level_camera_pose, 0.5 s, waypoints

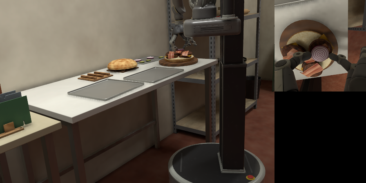R 291 309 2121, 0 100 0, 83 0 56, 53, tips 0 -39 162, 30 125 157, 0 37 164, -30 124 157. Base. Camera 1252, -2 28 96, 100 8 0
R573577780500600500583500556053t500500500i500500500m500500500r500500500 B500500500

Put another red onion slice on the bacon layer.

R570563783500600500584500554055t500499501m500501502
